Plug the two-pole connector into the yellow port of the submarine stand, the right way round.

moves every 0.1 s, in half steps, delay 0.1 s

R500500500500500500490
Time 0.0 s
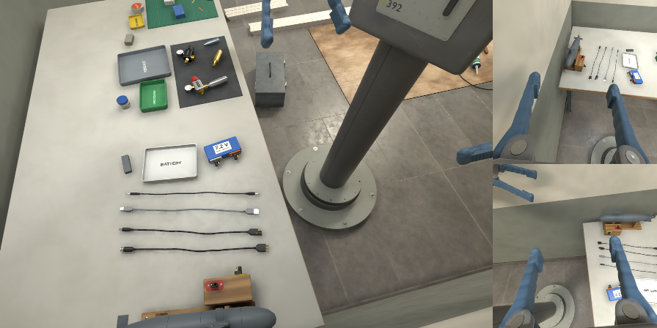C561 R526579355521556420404496473124e474602451 L581589284418551473476511596124e718559310

R496510490501498501500
R487526474503496503480
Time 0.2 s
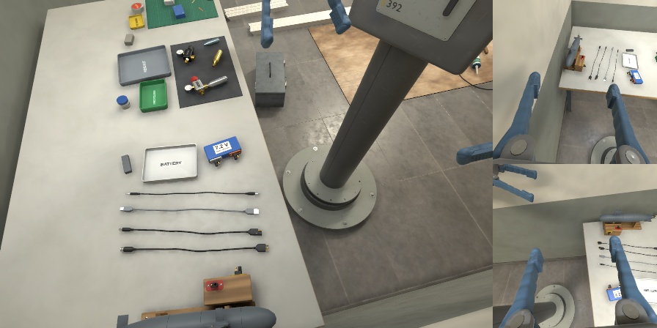C561 R526579355521557420404496473119e474602451 L581589284418551473476511596124e718559310

R475550452505490506500
R465572432508484509490
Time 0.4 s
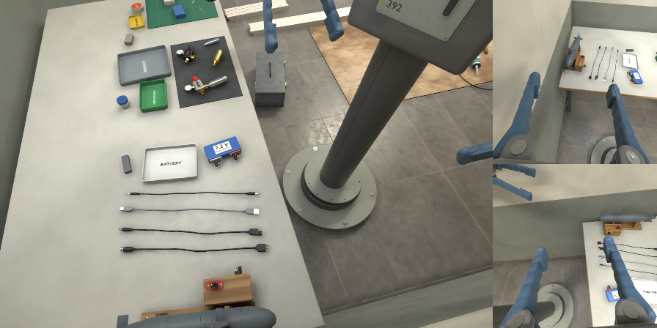C561 R524583352522558421405495470104e475604450 L581589284418551473476511596124e718559310

R458588419512480513500
R456598413512476516489
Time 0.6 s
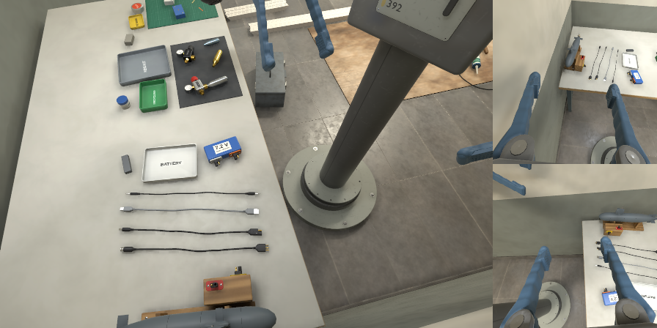C561 R521589345524561424407493465094e475606449 L581589284418551473476511596124e718559310

R456600413515474519500
R456602413516470521490
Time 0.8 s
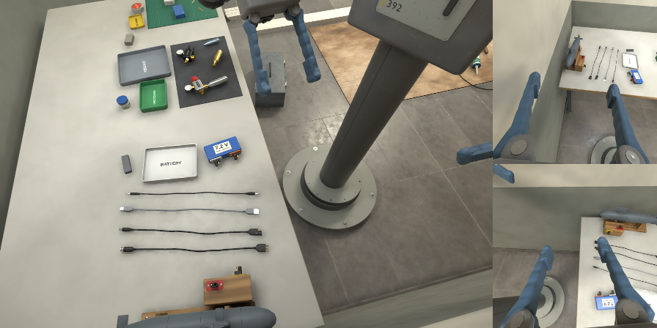C561 R518597338527565429410491458083e476607445 L581589284418551473476511596124e718559310

R456602416517468522500e507496434
R457602417519466524490
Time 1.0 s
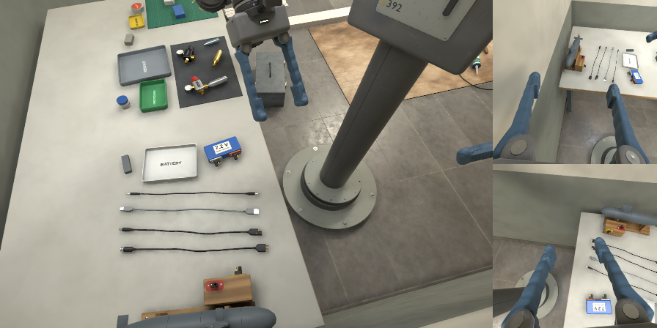C561 R513608329530571437416487447068e476606440 L581589284418551473476511596124e717559310

R460600423520464525500
R461596427519464526490
